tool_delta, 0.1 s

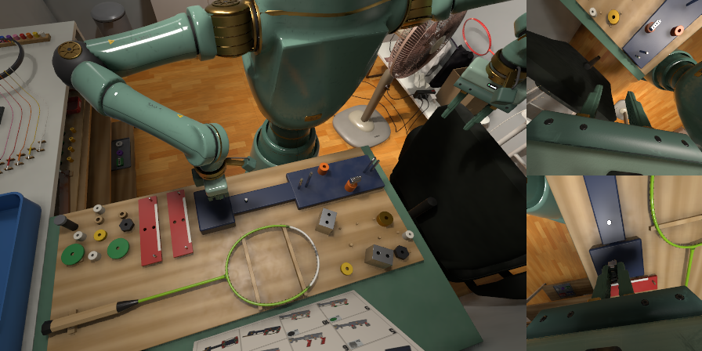R -99 606 290, -1 100 0, 28 0 -96, 13. L 463 431 402, 1 100 0, -72 1 69, 42. Base. Camera 733, 3 87 49, 100 -3 0

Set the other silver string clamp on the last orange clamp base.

R569502495500501500487 L500500500500500500500 B500500500
